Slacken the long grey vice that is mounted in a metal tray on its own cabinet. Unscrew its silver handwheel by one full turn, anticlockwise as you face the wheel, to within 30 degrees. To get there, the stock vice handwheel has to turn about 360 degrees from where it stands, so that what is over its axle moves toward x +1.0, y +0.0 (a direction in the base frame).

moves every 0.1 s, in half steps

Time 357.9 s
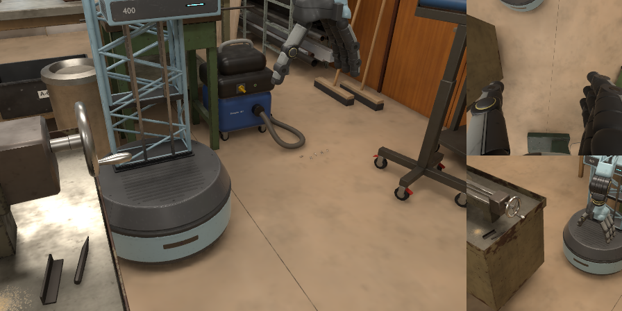C532 R543580467500600500592500540152t500408676i530590678m500590678r470590678e491435538

hold
R493502496501498503500t500503500i500497500m500497500r500497500
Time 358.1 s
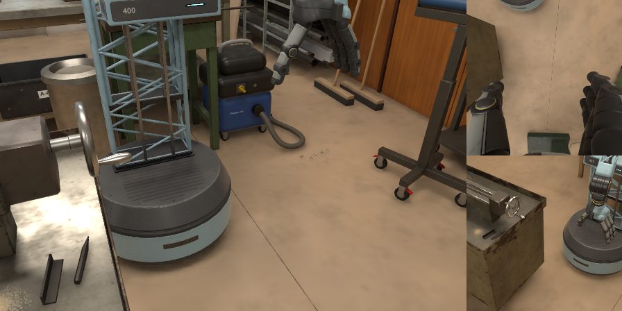C532 R543580467499600500592501540152t500408676i530590678m500590678r470590678e491435538

R483504488503494509500t500507500i500493500m500493500r500493500
R473506479506488514500t500510500i500490500m500490500r500490500
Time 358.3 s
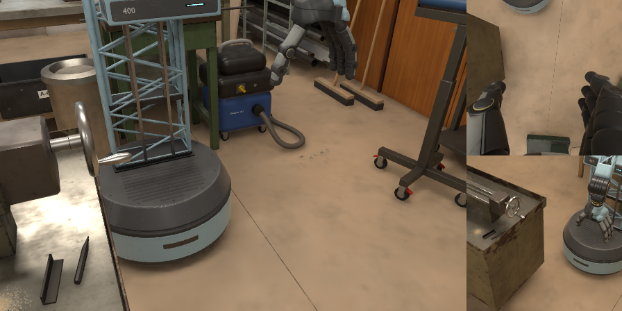C532 R540580465495600502590504543148t500413677i530584679m500584679r470584679e491437537

R462510473508484521500t500510499i500490499m500490499r500490499
R455512469510482526500t500509499i500490499m500490499r500490499
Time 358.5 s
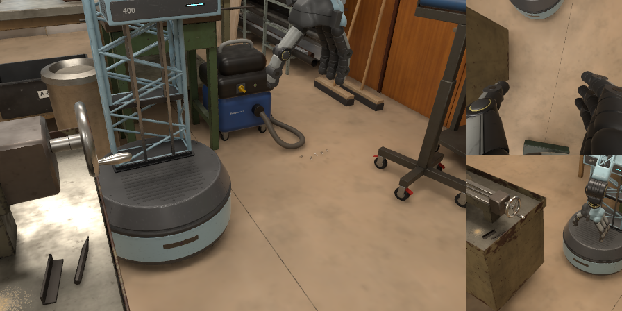C532 R537581463489599503588508548138t500418676i530579678m500579678r470579678e493439535

R453514464512480529500t500507500i500490500m500490500r500490500
R449514463512478529500t500507500i500490500m500490500r500490500
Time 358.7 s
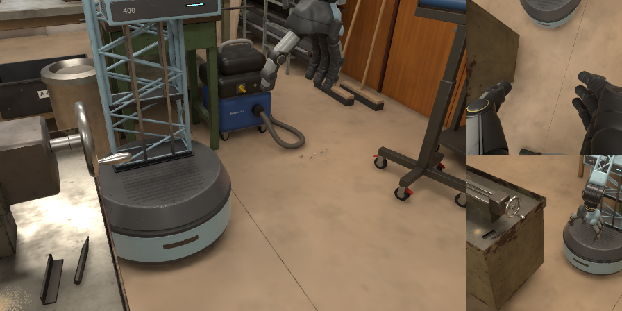C532 R530583458475597507581516557125t500423676i530571678m500571678r470571678e496444531

R449514463512478529500t500507500i500489500m500489500r500489500
R450514465512478529500t500507500i500489500m500489500r500489500e533550475
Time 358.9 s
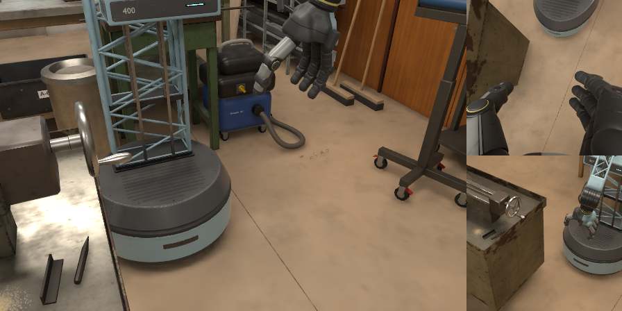C532 R524584454465593509574522564113t500428676i530564678m500564678r470564678e498449527

R450516465511478531500t500508499i500489500m500489500r500489500
R452516466509478530500t500508499i500489500m500489500r500489500
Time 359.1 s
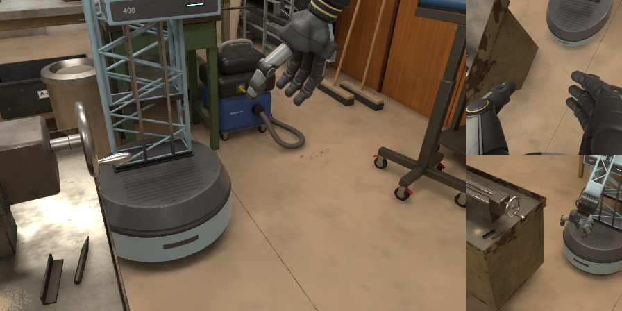C532 R520585452456589510567525569105t500431676i530559678m500559678r470559678e502454525

R452514466509478530500t500509499i500489500m500489500r500489500
R452514468511478531500t500509500i500489500m500489500r500489500
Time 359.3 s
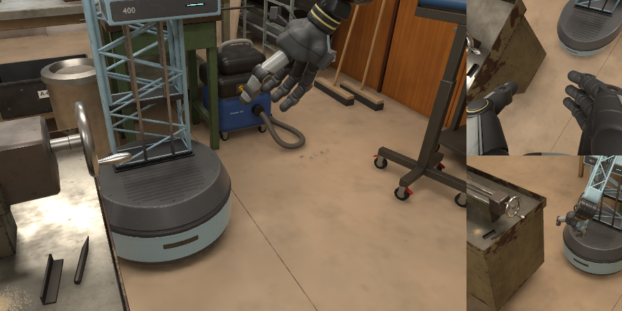C532 R513587447443582509556530577091t500437676i530551678m500551678r470551678e505460522

R452516468512478529500t500510500i500489500m500489500r500489500
R452516468512478529500t500511500i500488500m500488500r500488500
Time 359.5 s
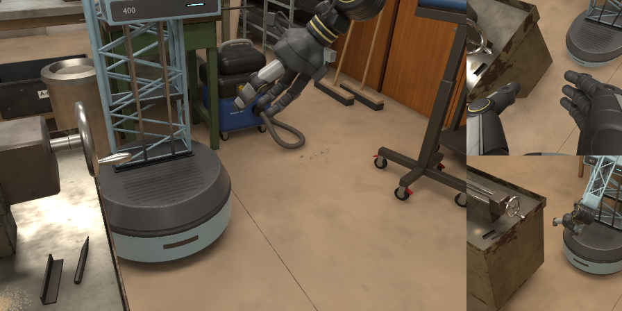C532 R509588444437577508548532582082t500441676i530546678m500546678r470546678e507465519

R453514470511478531500t500510500i500488500m500488500r500488500
R455514471509478530500t500510500i500495500m500495500r500495500
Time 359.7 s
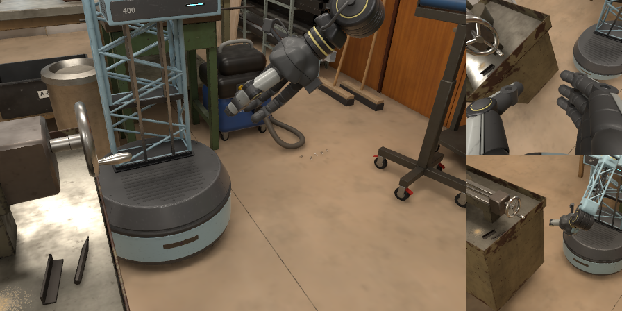C532 R502590440426567505535533588066t500448676i530537678m500537678r470537678e509471517

R455516471510478528500t500511500i500495500m500495500r500495500e527552494
R453514470512478529500t500512500e528554497
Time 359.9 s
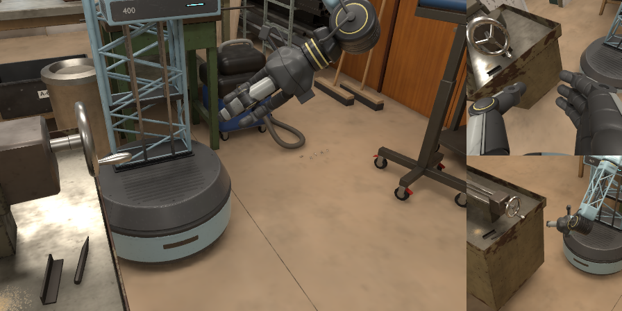C532 R497591436419559501524532592058t500454676i530536678m500536678r470536678e512476516

R455514471511476531500t500507500i500499500m500499500r500499500e524550497
R454514473509476530500t500506499i500496499m500496499r500496499e522548497
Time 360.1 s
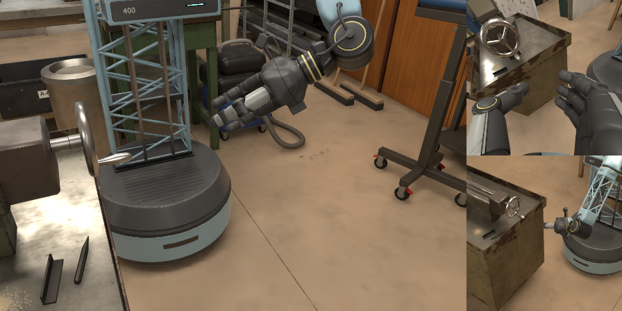C532 R492592433413549496513530595052t500459676i530534678m500534678r470535678e514482516

R454514473509478530500t500501500i500499500m500499500r500499500e521548499
R456514473512478529500t500504500e521548500
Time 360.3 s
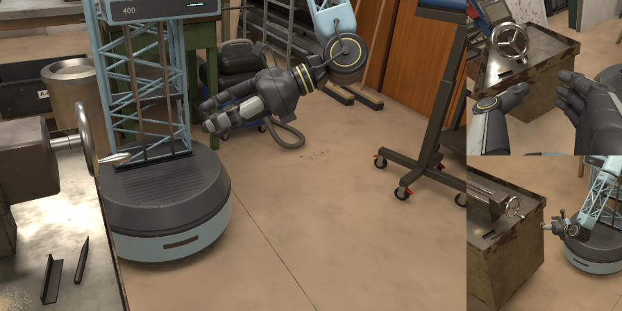C532 R487594430409539491502527596050t500460675i530533678m500533678r470533678e516487515

R456514473512476529500t500505500i500498500m500498500r500498500
R454512475510476528500t500511498i500495499m500495499r500495499
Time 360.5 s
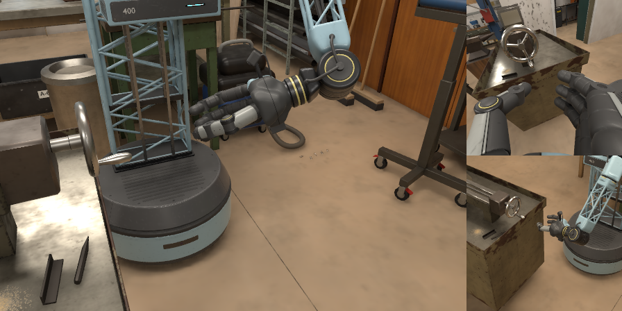C532 R482595427406530484491522597046t500463675i530532678m500532678r470532678e518492515

R453512476510478528500t500501500i500501500m500501500r500501500
R453514476511478531500
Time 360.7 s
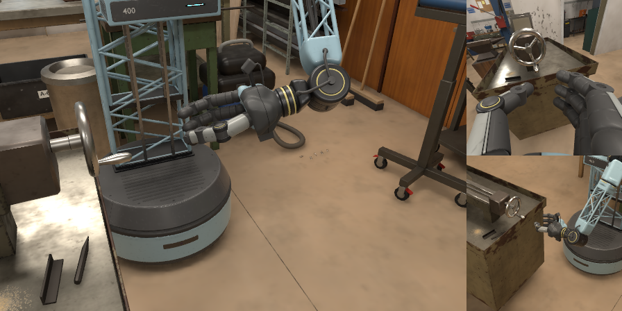C532 R478596424405523479483518597040t500467675i530531677m500531677r470531677e520496515

R455514475511476531500
R461512479510478526500
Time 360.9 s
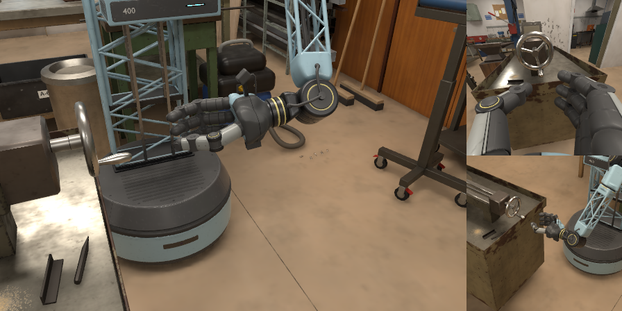C532 R472597421405511470471510595046t500464675i530533678m500533678r470533678e522501516

R464510482509482524500
R471508486507484519500
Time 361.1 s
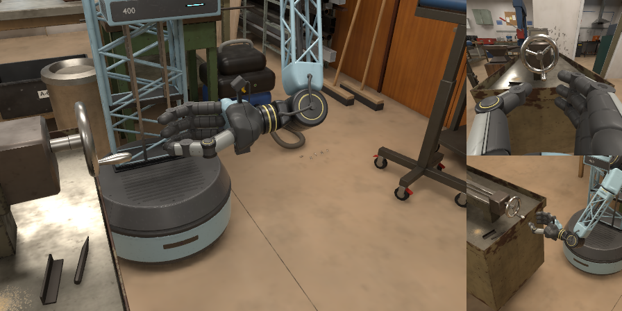C532 R468598419406504465465504594046t500464675i530534678m500534678r470534678e523505516

R478506489506488514500
R487502494504494508500
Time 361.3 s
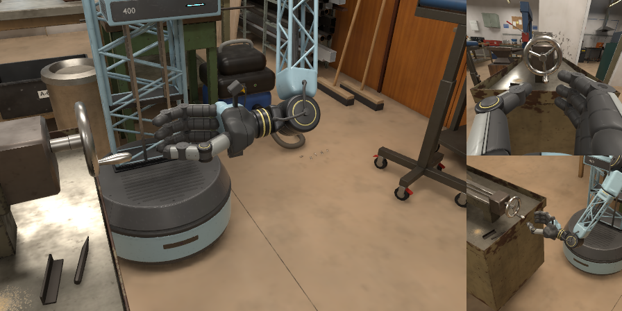C532 R467598418408501462462501592047t500464675i530534678m500534678r470534678e524508517

hold
R500500500500498500500
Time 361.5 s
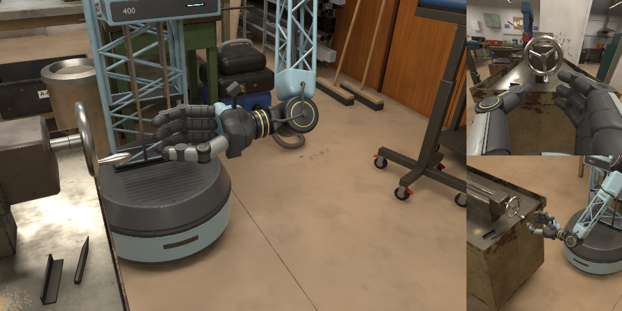C532 R466598417408500461461500592047t500464675i530534678m500534678r470534678e524508517

hold
hold
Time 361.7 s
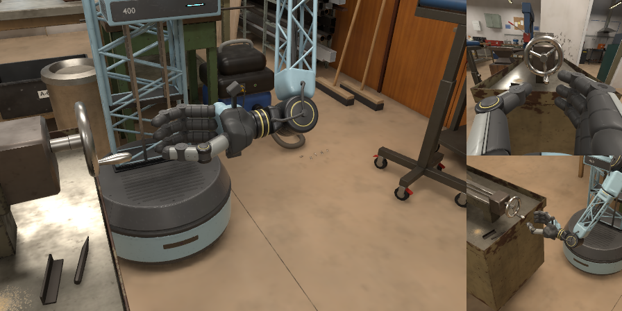C532 R466598417408500460460500592047t500464675i530534678m500534678r470534678e524508517

R489506496t500503500i500497500m500497500r500497500
R471516491t500504500i500496500m500496500r500496500
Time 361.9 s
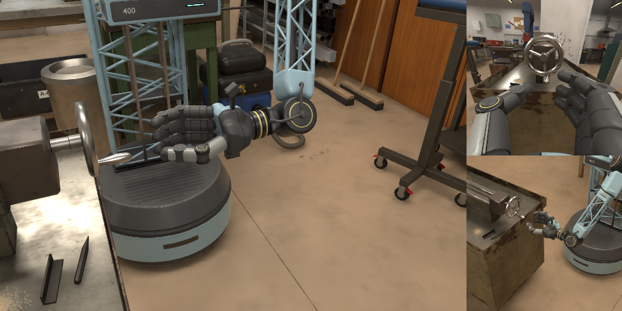C532 R465599417408500460460500592044t500465675i530532678m500532678r470532678e524508517

R451522484i500496500m500496500r500496500
R437522480t500504500i500496500m500496500r500496500
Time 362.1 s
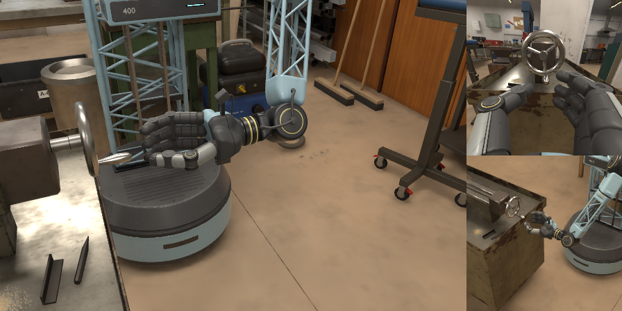C532 R461601415408500461461500592040t500467675i530530678m500530678r470530678e523510515

R436516477t500504500i500496500m500496500r500496500
R442508477t500504500i500496500m500496500r500496500
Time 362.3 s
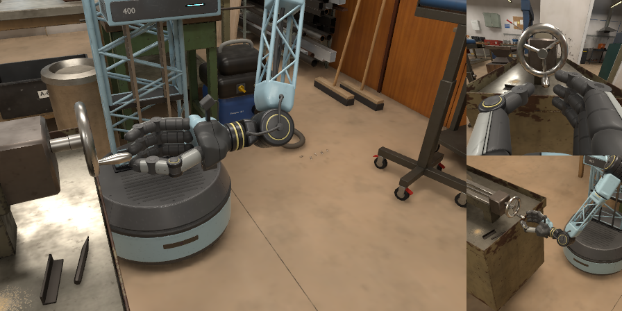C532 R452603412408500461461500592035t500470675i530527678m500527678r470527678e521512511

R454504481t500504500i500496500m500496500r500496500
R466502487t500504500i500496500m500496500r500496500
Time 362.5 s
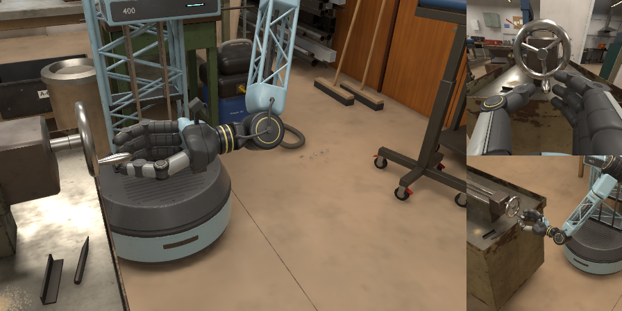C532 R447604410408500461461500592030t500472675i530525678m500525678r470525678e520513509

R480500491t500504500i500496500m500496500r500496500
R485498493t500504500i500496500m500496500r500496500
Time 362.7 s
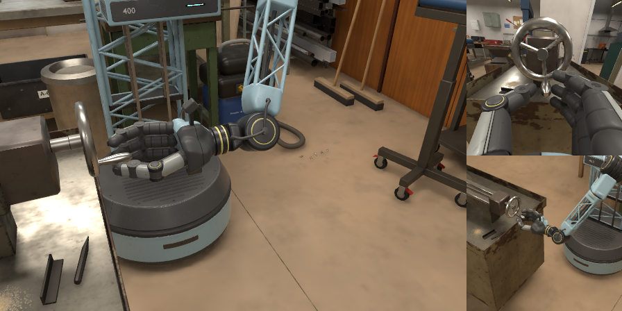C532 R445604409408500461461500592026t500474675i530523678m500523678r470523678e519513508

Rt500504500i500496500m500496500r500496500
Rt500504500i500496500m500501500r500496500
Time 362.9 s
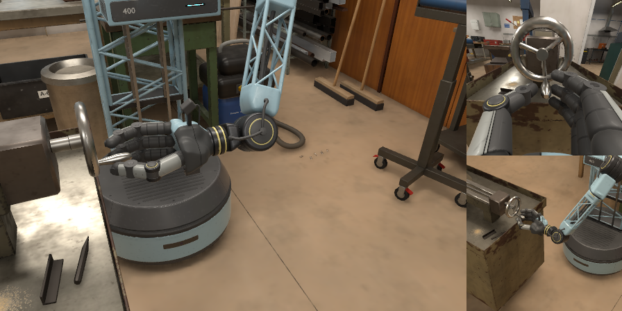C532 R445604409408500461461500592023t500476675i530521678m500522678r470521678e518513508

R500500500t500504500i500496500m500501500r500496500
Ri500496500r500496500
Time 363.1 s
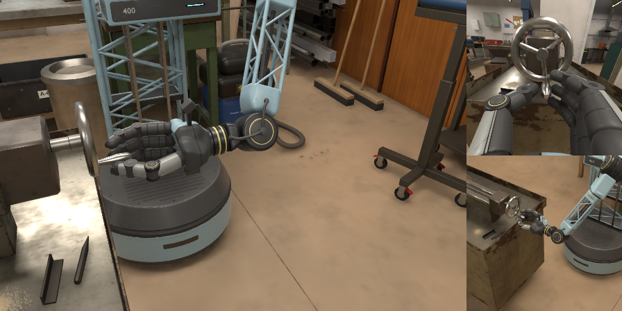C532 R445604409408500460460500592021t500478675i530518678m500523678r470518678e518513508

Rt500504500i500496500r500496500
Ri500496500r500496500
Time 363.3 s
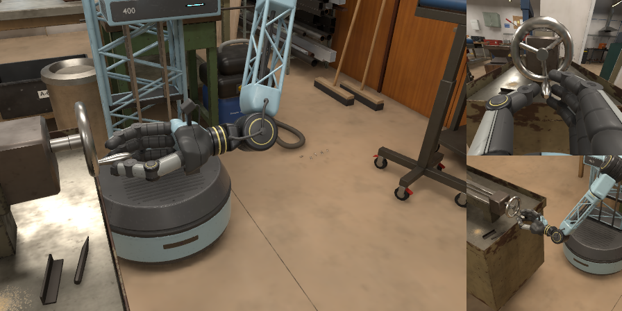C532 R445604409408500460460500592019t500480675i530516678m500523678r470516678e518513508

Rt500504500i500496500r500496500
Ri500496500r500496500
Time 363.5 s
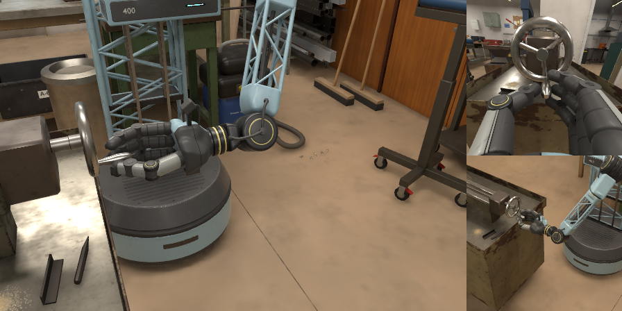C532 R445604409408500460460500592018t500481675i530514678m500523678r470514678e518513508

Rt500499500i500496500r500496500
Ri500496500r500496500
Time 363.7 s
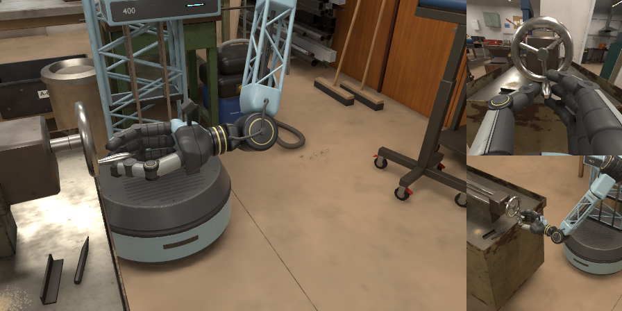C532 R445604409408500460460500592018t500482676i530512678m500523678r470512678e518513508

Rt500498500i500496500r500496500
Rt500501500i500501500r500501500
Rt500507498i500499499m500497499r500499499
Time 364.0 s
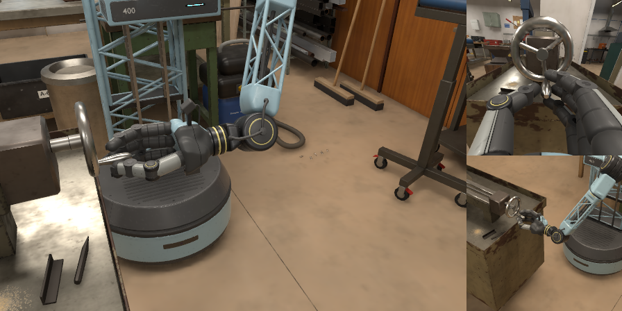C532 R445604409408500460460500592019t500480676i530509678m500523678r470509678e518513508

R498500508t500501500i500499500m500498500r500499500
R493498517t500499500i500497500m500495500r500497500
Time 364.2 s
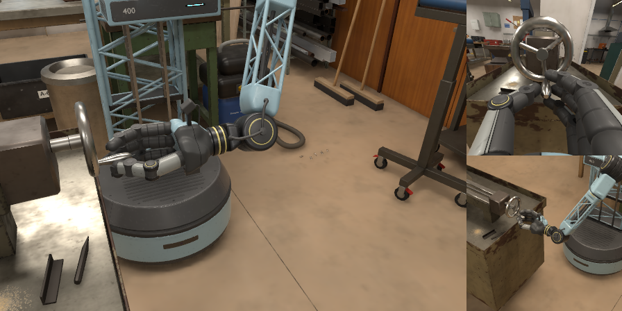C532 R445604409408500460460500592017t500482675i530509677m500522678r470509677e519513508

R486492529t500503499i500499500m500499500r500499500
R483486539t500511496i500498498m500497498r500498498e515482524
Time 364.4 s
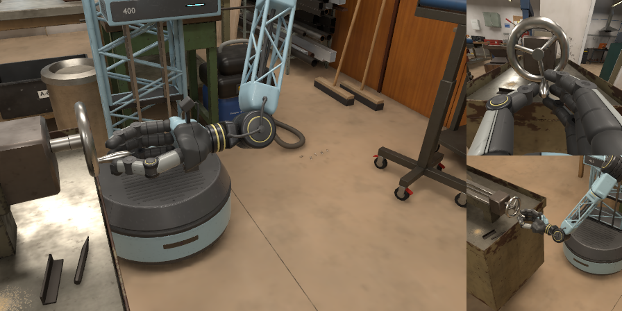C532 R444603412408500460460500592017t500479676i530508678m500519678r470508678e519511509

R481472540t500517494i500495498m500496498r500495498
R483456539t500515494i500496498r500496498
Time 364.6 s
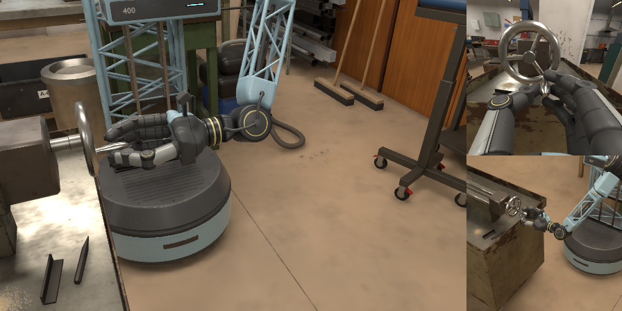C532 R442602415408500460460500592014t500482675i530507676m500519677r470507676e521509512

R488444530i500496499m500495499r500496499
R496436518t500509496i500497499m500493498
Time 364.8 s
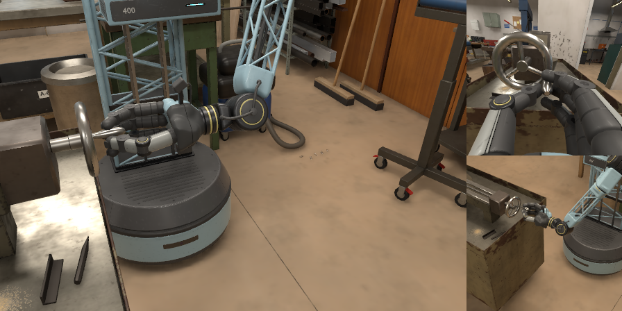C532 R440595419408500460460500592008t500487674i530502675m500519677r470503675e522503515

R501434503t500508497i500499500m500492498
R508432488i500502501r500499500
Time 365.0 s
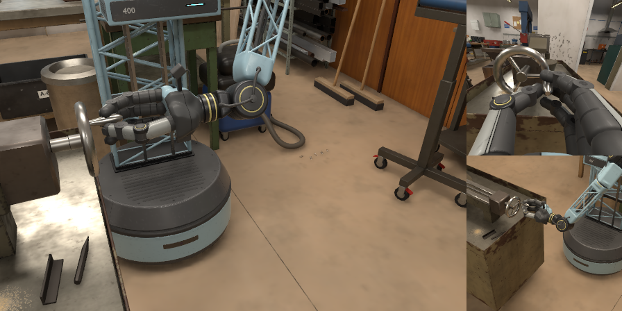C532 R440590419408501460460499592007t500488673i530501675m500519677r470502675e521497516

R513438473t500508497i500502501m500491497r500499500
R517448461m500490496
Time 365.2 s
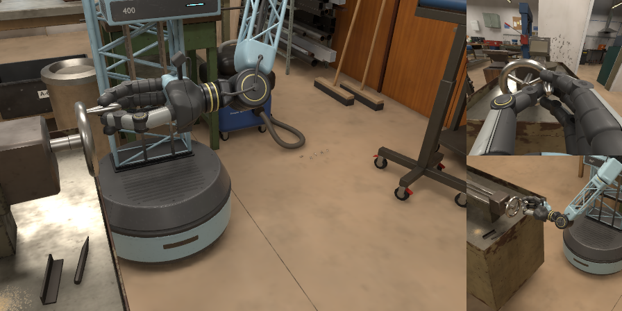C532 R441582417408501460460499592008t500490673i530500674m500521678r470502675e520493517

R520460450m500487496r500499500
R525476443
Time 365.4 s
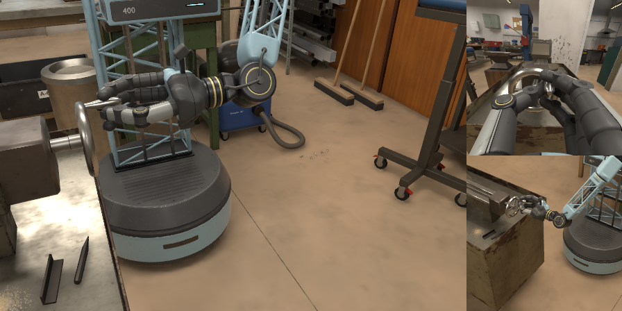C532 R444578412408501461461499592007t500491673i530500674m500521678r470501675e518491515

R525492441t500504499i500501502m500484495r500499500
R526510439i500501501m500482493
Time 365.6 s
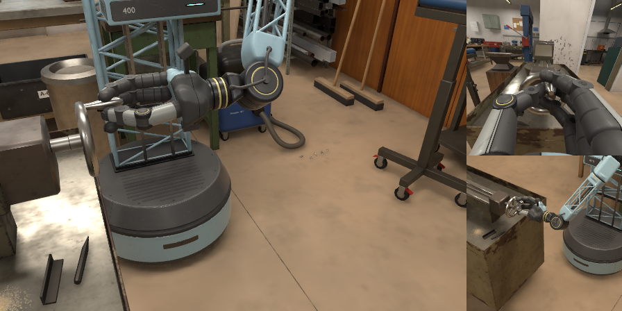C532 R446577407408500461461500592006t500493672i530500674m500522679r470501675e516493512

R525528443m500481493r500498500
R520544450t500502500i500504502m500480493
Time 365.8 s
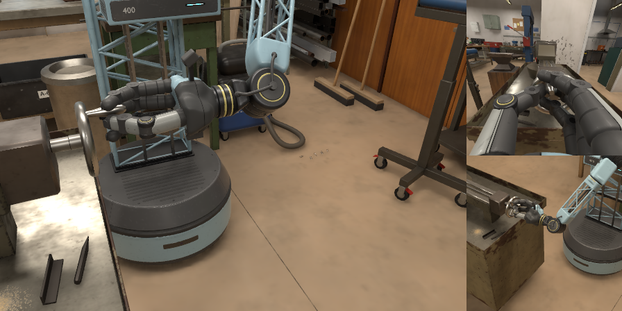C532 R449578399408500462462500592004t500494672i530495673m500522678r470500675e515497508

R518560464t500502500i500508504
R512572476t500504499i500509505r500499499
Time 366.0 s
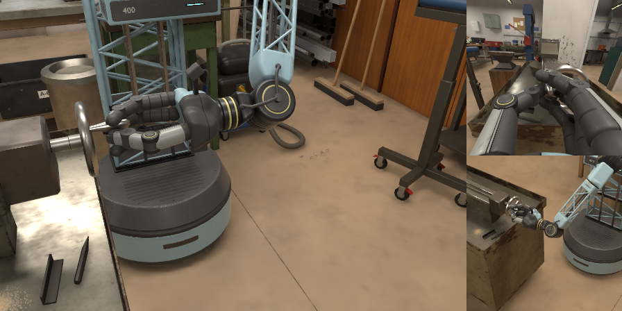C532 R451583395408500461461499592003t500493673i530491671m500519678r470499675e514503505

R504576493t500505498i500512506r500498499
R497576510t500507497i500514507
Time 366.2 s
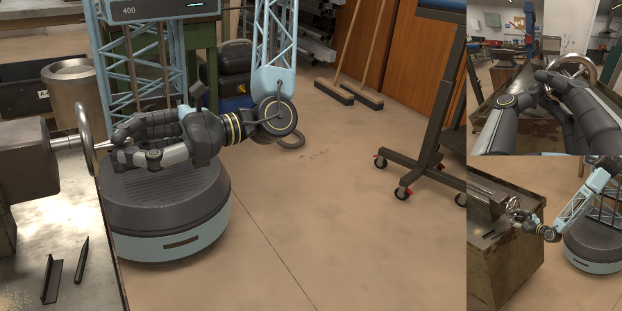C532 R452591393408501461461499592002t500492674i530489671m500517678r470499675e513509502

R489570526i500517508r500499500
R483564539i500518509
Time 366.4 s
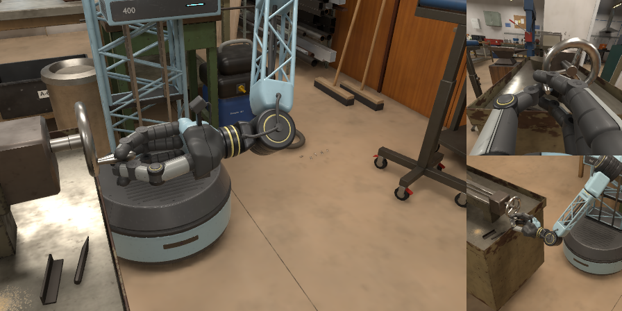C532 R451596394408501461461499592001t500491674i530489670m500515677r470498674e514513502

R478552554t500510495i500509505m500494499
R475536563496500501500
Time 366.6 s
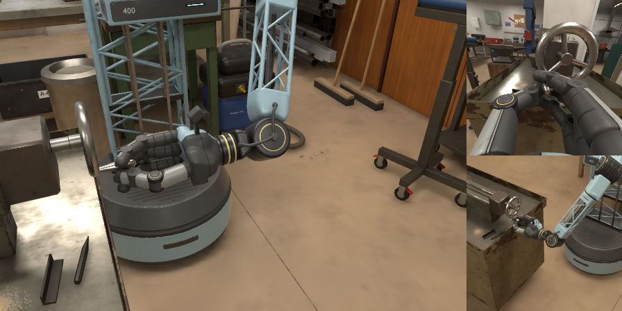C532 R449603399408501461461498592002t500490675i530489671m500515677r470498675e515516503

R475518559
R480504550i500512506m500494497
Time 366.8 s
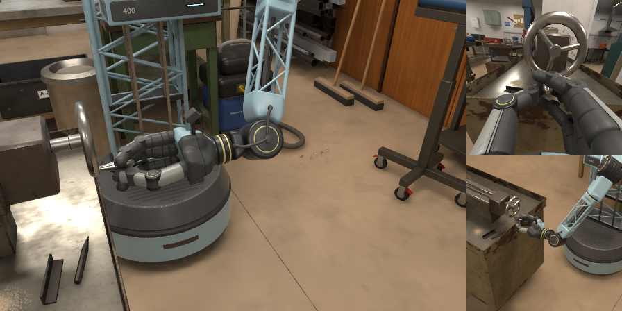C532 R447606405408501461461498592003t500490675i530489671m500517678r470498675e517516505

R488498532e515496519
R494496517e512504514
